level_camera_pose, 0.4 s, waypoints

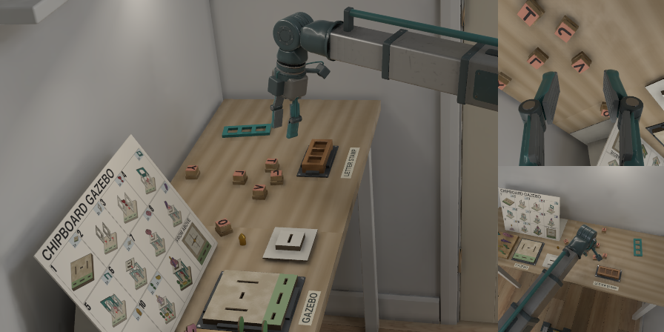R -16 844 1673, -18 98 2, 58 12 -81, 44. Base. Camera 1805, -6 49 87, 99 11 0
R496711668482598502558512419044 B500500500

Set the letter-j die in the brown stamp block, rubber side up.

R493731677467595503499503400044
